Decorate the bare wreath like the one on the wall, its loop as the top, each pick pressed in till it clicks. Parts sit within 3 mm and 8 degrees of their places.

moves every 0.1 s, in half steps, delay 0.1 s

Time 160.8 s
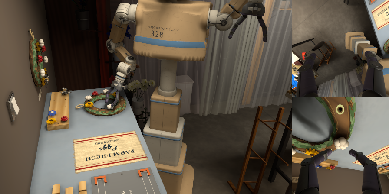C527 R445697606463587467566500425049t500467646i500533646e447624677 L614570536500600500403500525126t500575646i500426647e638503586

R416492453t500498500
R404498446
R401498444t500499500
R400496446
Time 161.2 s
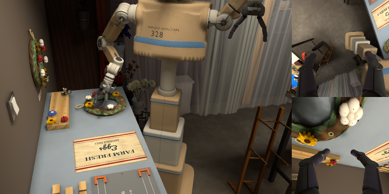C527 R427696595462586467566500424055t500464646i500536646e433620672 L613570536500600500403500525126t500575646i500426647e638503586

R401496448500502500500
R402496449
R405498449
R406498447
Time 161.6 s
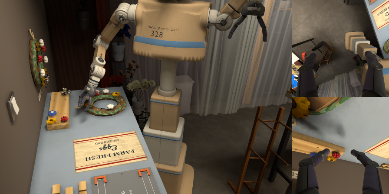C527 R405695583461586468564501424056t500463646i500536646e427619667 L613570536500600500403500525126t500575646i500426647e638503586

R410500449
R423506457
R443514467
R467526481
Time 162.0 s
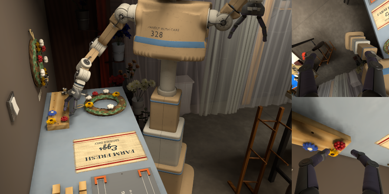C527 R387697572462586468565500424056t500463646i500536646e424622654 L613570536500600500403500525126t500575646i500426647e638503586

R488534493500500500500
R498524499
R501508503
hold
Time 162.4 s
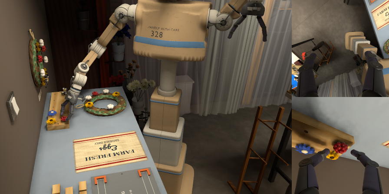C527 R384703570462587468565500424056t500463646i500536646e424623648 L613570536500600500403500525126t500575646i500426647e638504587

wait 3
R502496501
R504496500
hold
hold
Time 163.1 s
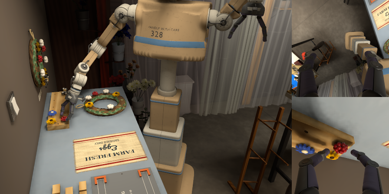C527 R384703570462587468565500424056t500463646i500536646e424623648 L613570536500600500403500525126t500575646i500426647e638503586

hold
R501506503t500512500i500488500
R500514504
R501512503t500511500i500488500
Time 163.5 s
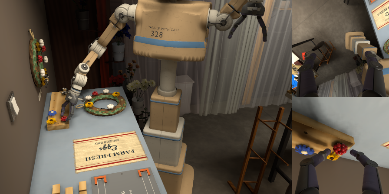C527 R384704571462587468565500424044t500470646i500531646e424623648 L613570536500600500403500525126t500575646i500426647e638503586

Rt500502499i500495499
R501500503t500514496i500478493
R501496503t500525490i500463483
R501480503t500530487i500458478
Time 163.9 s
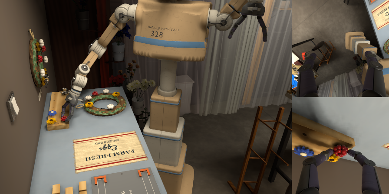C527 R384705571462586468565500424037t500473646i500527646e424624647 L613570536500600500403500525126t500575646i500426647e638503586

R501458503
R508442507t500531487i500457478
R515440513t500530487e501494526
R535456527
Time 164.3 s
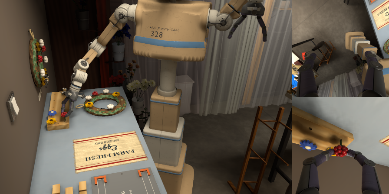C527 R385696571462586468565500424036t500474645i500526646e423622650 L613570536500600500403500525126t500575646i500426647e638503586

R556476543
R573492558
R584496566
R588498568
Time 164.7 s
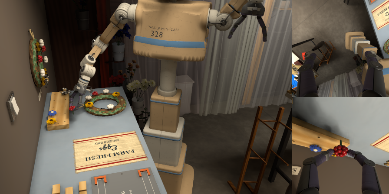C527 R397692581462587468565500424036t500474645i500526646e426621662 L613570536500600500403500525126t500575646i500426647e638503586

R588500568
R588500568500498500500
R588500568e517480544
R577500562
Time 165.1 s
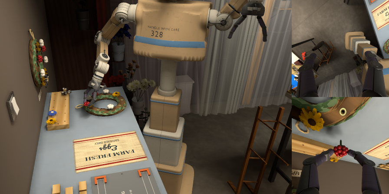C527 R416692596462587467565500424036t500474645i500526646e428614675 L613570536500600500403500525126t500575646i500426647e638503586

R560502552
R539508536
R520512518
R507508508
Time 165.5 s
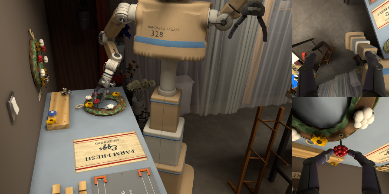C527 R427693605462587467566500424036t500474645i500526646e434614681 L614570536500600500403500525126t500575646i500426647e638503586

R501502503
hold
hold
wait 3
R500500500
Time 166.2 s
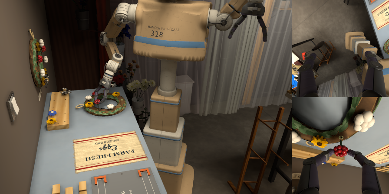C527 R427694606462587467565500424036t500474645i500526646e435615681 L613570536500600500403500525126t500575646i500426647e638503586

hold
R499498502
hold
hold
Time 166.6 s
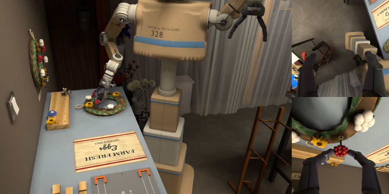C527 R427695606462587467565500424036t500474645i500526646e435615681 L613570536500600500403500525126t500575646i500426647e638503586

hold
R500502500
R500504500
R502508501
R501512503
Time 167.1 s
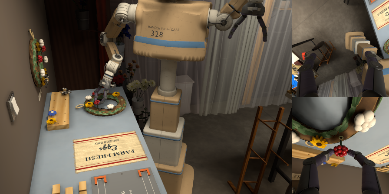C527 R427695605462587467565500424036t500474645i500526646e435615681 L613570536500600500403500525126t500575646i500426647e638503586

R501516503
R499518502
R502524501
R502530501
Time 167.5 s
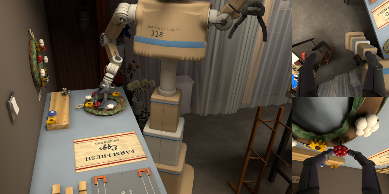C527 R427700606462587467565500424036t500474645i500526646e436616680 L613570536500600500403500525126t500575646i500426647e638503586

R502532501
R501526503
R501516503
R499512502501500498500
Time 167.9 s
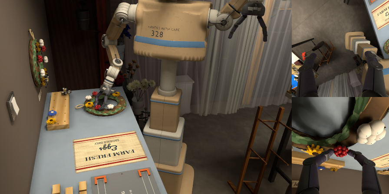C527 R427704606461586467565500424035t500474645i500526646e438618679 L614570536500600500403500525126t500575646i500426647e638503586

R499500502
R499490502
R500490500
R500490500
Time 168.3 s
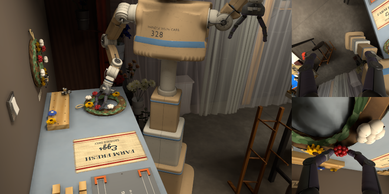C527 R427704606462587468565500424035t500474645i500526646e438618679 L613571536500600500403500525126t500575646i500426647e638503586

hold
hold
R501496503
hold
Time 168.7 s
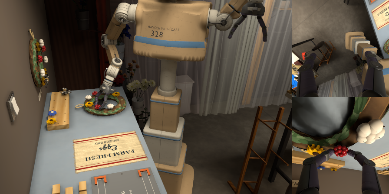C527 R427703605462587467565500424035t500474645i500526646e437618679 L613570536500600500403500525126t500575646i500426647e638503586

R501498503t500516495i500476492
R501504503t500499500i500499500
R501494503t500498500i500502500
R499470502t500496500i500503500
R489456496t500490500i500510500
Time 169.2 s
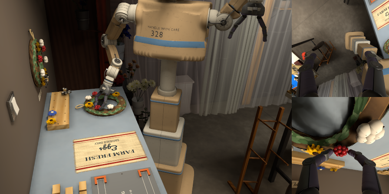C527 R427703605462587467565500424040t500472645i500529646e437618679 L613570536500600500403500525126t500575646i500426647e638503586

R472460484500498500500
R450474467500496500500
R426488451500494500500t500497501
R411496445500492500500
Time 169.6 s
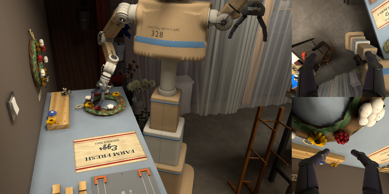C527 R421696602462587467566500425058t500463645i500537646e431614678 L614570536500600500403500525126t500575646i500426647e638503586

R404496443500492500500
R405496444501492498500
R405498444501492498500
R405498444501492498500
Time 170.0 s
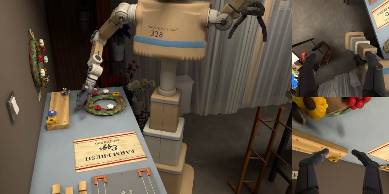C527 R402696589464586465570500429060t500461646i500538646e422613669 L613570536500600500403500525126t500575646i500426647e638503586

R405496441500492500500
R406496442500492500500
R408496443500492500500
R420502450500492500500
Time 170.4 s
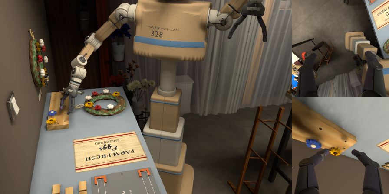C527 R381696576466587463574500433060t500461646i500538646e416614654 L613570536500600500403500525126t500575646i500426647e638503586

R435510461500494500500
R457524474
R481536489
R496532500
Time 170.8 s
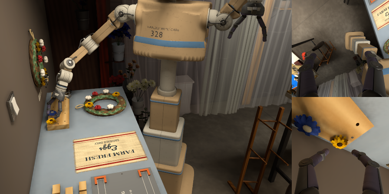C527 R367699566468587462577500436060t500461646i500538646e414615639 L613570536500600500403500525126t500575646i500426647e638503586

R501514503
hold
R503498502
R503498502
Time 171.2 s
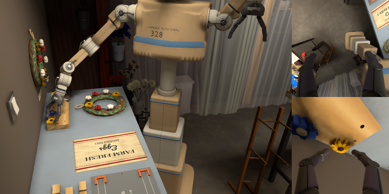C527 R366703566468587462577500436060t500461646i500538646e415616635 L613570536500600500403500525126t500575646i500426647e638503587

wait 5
R503496502
hold
hold
hold
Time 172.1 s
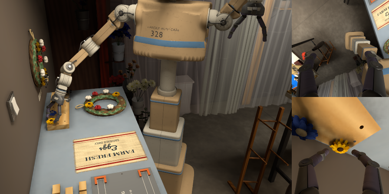C527 R366704566468587462577500436060t500461646i500538646e415616636 L613570536500600500403500525126t500575646i500426647e638503586

R501504503t500512500i500488500
R501510503500498500500
R503508502t500513499i500488500
Rt500502500i500499500
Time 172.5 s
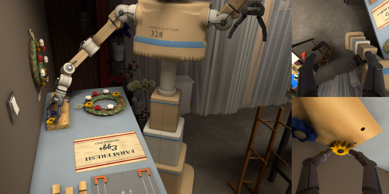C527 R366705566468587462577500436044t500470647i500531647e416617634 L613570536500600500403500525126t500575646i500426647e638503586

Rt500512496i500482495
R501496503t500524491i500465486
R501478503t500532486i500455478
R502456501
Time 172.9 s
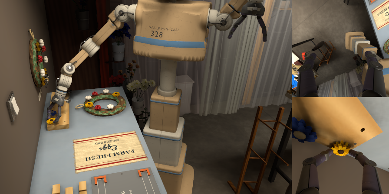C527 R366705566468587462577500436041t500473646i500530646e416617634 L613570536500600500403500525126t500575646i500426647e638503586

R502432501i500455478
R502418504
R516428512
R533448519
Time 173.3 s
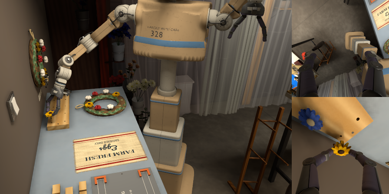C527 R367691566468587462577500436040t500473645i500530646e412613641 L613570536500600500403500525126t500575646i500426647e638503587

R557470533
R577488543
R590498551
R594498553e523500568
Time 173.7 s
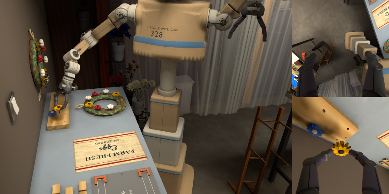C527 R379686574468587462577500436040t500473645i500530646e411610653 L613570536500600500403500525126t500575646i500426647e638503586

R596498557
R595498556
R597498555
R596498554
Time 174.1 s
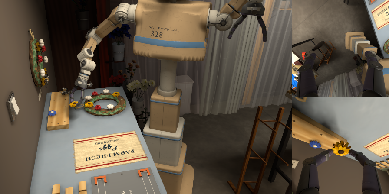C527 R400686586468587462577500436040t500473645i500530646e416609667 L613570536500600500403500525126t500575646i500426647e638504586

R596500554
R596500554
R596498554
R597498555
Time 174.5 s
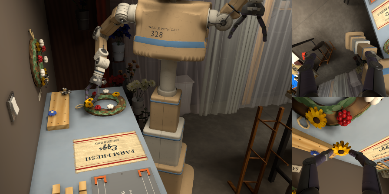C527 R420687597469587462577500436040t500473645i500530646e425608679 L613570536500600500403500525126t500575646i500426647e638503586

R595498556
R590498556
R591498558
R592500557
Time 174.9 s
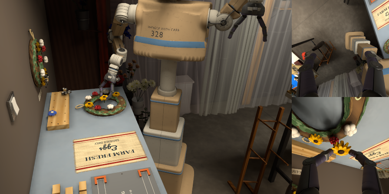C527 R440686609469587462577499437040t500473645i500530646e447612690 L613570536500600500403500525126t500575646i500426647e638503586

R584502550
R577506546
R558520535
R534536521
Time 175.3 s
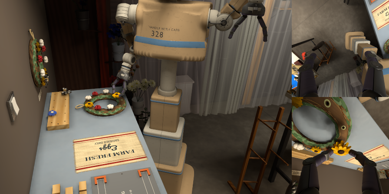C527 R458688620468587462577500436040t500473645i500530646e468608697 L614571536500600500403500525126t500575646i500426647e638503586

R515538511
R502528504
R497514501
hold
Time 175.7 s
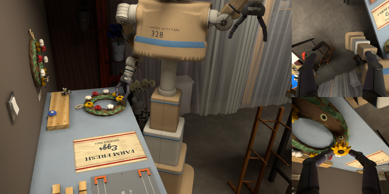C527 R461695622468587461577500436040t500473645i500530646e471609697 L614570536500600500403500525126t500575646i500426647e638503586

hold
hold
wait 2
R496500500
hold
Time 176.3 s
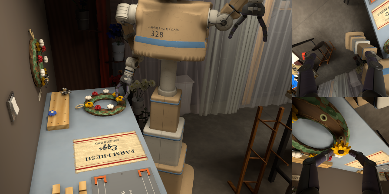C527 R461695622468587462577500436040t500473645i500530646e470609697 L614570536500600500403500525126t500575646i500426647e638504586

hold
hold
R500502500
R498506499
R498508499
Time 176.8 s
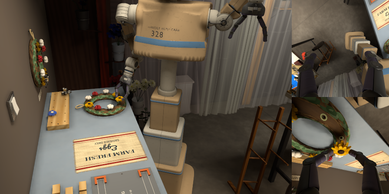C527 R460695622468587462577500436040t500473645i500530646e470610696 L614570536500600500403500525126t500575646i500426647e638504586

R497508501
R499510502
R500510500
R500512500
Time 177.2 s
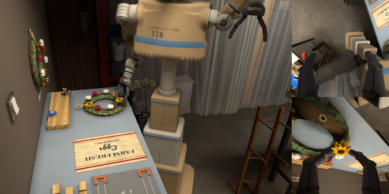C527 R460698621468587462577500436040t500473645i500530646e469611696 L614570536500600500403500525126t500575646i500426647e638504586

R499514502
R499522502
R499528502t500529488i500454477
R499530502
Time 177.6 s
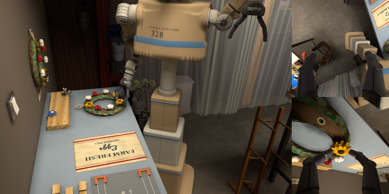C527 R460701621468587462577500436040t500473645i500530646e469612694 L614570536500600500403500525126t500575646i500426647e638503586

R499526502
R499516502
R499510502t500531487i500455479
R498500503
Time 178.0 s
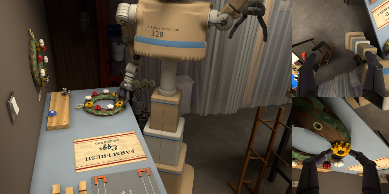C527 R460705621468586461577500436040t500473645i500529645e469614693 L614571536500600500403500525126t500575646i500426647e638503586

R498488503
R499488502
hold
hold
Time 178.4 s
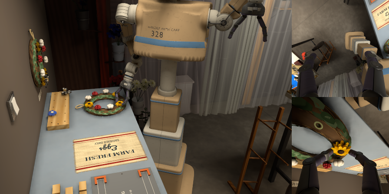C527 R460704621468587461577500436040t500473645i500530646e469613693 L613571536500600500403500525126t500575646i500426647e638504586

R499500502t500524491i500465486
R499502502t500508498i500487497
R497484501t500499500i500501500
R495460502t500497500i500503500
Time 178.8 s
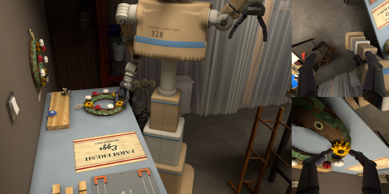C527 R460704622468587461577500436041t500473645i500530646e469614693 L614570536500600500403500525126t500575646i500426647e638504586

R482454508500502500500t500496500i500504500
R463460516500506500500t500483500i500516500
R436478528499510502500t500473500i500525500
R413490536499516502500t500478500i500521500
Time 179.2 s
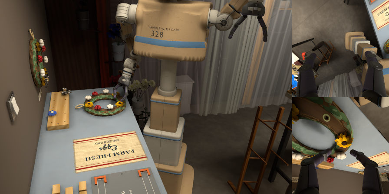C527 R456696623468587462576500435055t500465646i500536646e466609697 L614571536500600500403500525126t500575646i500426647e638503586

R399498540500518500500i500512500
R394500541500518500500t500496500
R393500543500518500500
R395498544500520500500
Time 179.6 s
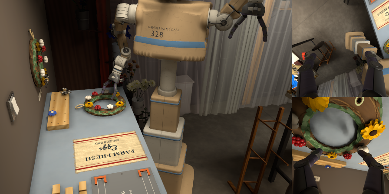C527 R436696631463587466568500426097t500443646i500557647e450602699 L614570536500600500403500525126t500575646i500426647e638504586

R399498544500520500500e390450475
R397498543500520500500e353444440
R394498541500520500500e351444413
R392498540500520500500e379448409
